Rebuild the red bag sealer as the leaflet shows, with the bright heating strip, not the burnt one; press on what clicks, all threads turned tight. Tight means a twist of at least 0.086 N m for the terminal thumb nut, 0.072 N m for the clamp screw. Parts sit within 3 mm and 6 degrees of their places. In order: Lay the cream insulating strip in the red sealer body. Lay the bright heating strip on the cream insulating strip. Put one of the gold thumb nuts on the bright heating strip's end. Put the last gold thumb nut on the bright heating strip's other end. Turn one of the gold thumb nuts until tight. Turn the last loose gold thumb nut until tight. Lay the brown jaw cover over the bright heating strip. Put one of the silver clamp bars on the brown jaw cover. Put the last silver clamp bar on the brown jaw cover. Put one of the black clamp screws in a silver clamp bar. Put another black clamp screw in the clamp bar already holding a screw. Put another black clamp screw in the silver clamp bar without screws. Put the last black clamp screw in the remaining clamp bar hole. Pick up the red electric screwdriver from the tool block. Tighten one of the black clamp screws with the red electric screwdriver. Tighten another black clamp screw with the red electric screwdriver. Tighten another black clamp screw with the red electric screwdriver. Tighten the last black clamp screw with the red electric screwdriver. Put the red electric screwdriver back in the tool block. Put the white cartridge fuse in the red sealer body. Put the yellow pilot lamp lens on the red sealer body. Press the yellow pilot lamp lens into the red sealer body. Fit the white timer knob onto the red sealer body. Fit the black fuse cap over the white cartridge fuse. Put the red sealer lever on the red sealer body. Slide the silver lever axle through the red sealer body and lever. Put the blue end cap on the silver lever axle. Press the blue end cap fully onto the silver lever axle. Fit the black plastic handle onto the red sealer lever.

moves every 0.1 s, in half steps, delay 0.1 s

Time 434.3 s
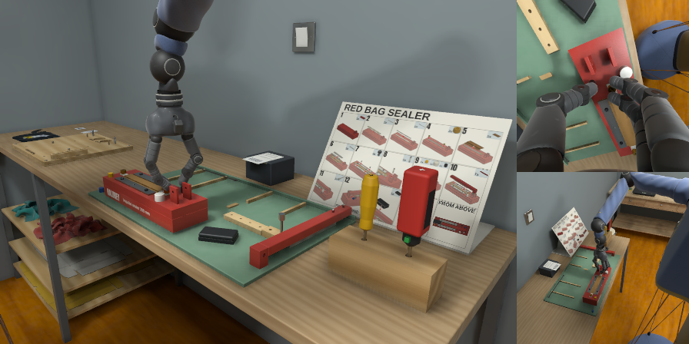C517 R448569476500600499406500465017t500480676i515520678m485520678e498431397

R496510500
R496512500t500499501
R496516500t500498501
R496518500t500498502
R495520498t500497502
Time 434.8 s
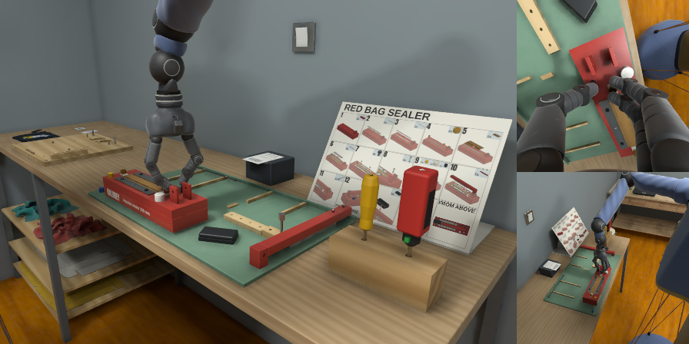C517 R448569477501600500406501465016t500481675i515520678m485520678e498431398

Rt500496503
hold
R493520499t500494504
hold
Rt500493504
Rt500492505
R492518497
